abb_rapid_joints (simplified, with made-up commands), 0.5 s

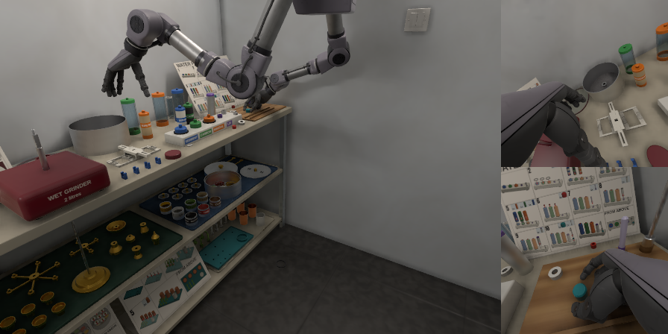R joints -17 29 89 46 -24 44, 414 -409 840, 35 60 -72, 77 -62 -14, 26, tips 15 19 124, 23 76 125, 5 43 73, -11 40 65, -27 38 59. L joints 19 3 107 3 -89 1, 553 285 1065, 0 0 -100, -100 0 0, 96, tips 15 12 123, 26 -105 124, 5 -106 125, -16 -106 122, -40 -102 103. Torso joints 597. Base. Camera -142 1084 1252, 32 -85 -42, -94 -34 -3
T_ROB_R: MoveAbsJ [-17.5,29.3,88.9,46.1,-24.0,43.8], v10, fine, tool0;
T_ROB_R: g_MoveTo 25.9;
T_ROB_R: Set_thumb [15.1,18.8,124.3];
T_ROB_R: Set_index [23.2,76.4,124.8];
T_ROB_R: Set_middle [5.0,43.0,72.6];
T_ROB_R: Set_ring [-11.3,40.2,64.7];
T_ROB_R: Set_little [-27.1,37.7,58.6];
T_ROB_L: MoveAbsJ [18.8,3.0,106.8,2.9,-88.6,0.9], v10, fine, tool0;
T_ROB_L: g_MoveTo 96.0;
T_ROB_L: Set_thumb [15.0,12.0,123.1];
T_ROB_L: Set_index [25.9,-105.4,124.4];
T_ROB_L: Set_middle [5.0,-106.2,125.3];
T_ROB_L: Set_ring [-16.1,-106.3,121.7];
T_ROB_L: Set_little [-39.7,-102.0,103.2];
Set_torso [596.9];
Set_base [0.0,0.0,0.0];

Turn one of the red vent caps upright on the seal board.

T_ROB_R: MoveAbsJ [-14.4,21.9,90.6,8.7,-29.8,83.1], v300, fine, tool0;
T_ROB_R: g_MoveTo 23.2;
T_ROB_R: Set_thumb [15.1,21.7,124.3];
T_ROB_R: Set_index [23.0,73.9,126.0];
T_ROB_R: Set_middle [5.0,43.9,74.0];
T_ROB_R: Set_ring [-11.3,39.8,66.0];
T_ROB_R: Set_little [-27.2,37.8,59.3];
T_ROB_L: MoveAbsJ [18.9,3.0,106.8,2.8,-88.6,0.9], v10, fine, tool0;
Set_base [-0.1,-0.1,0.0];
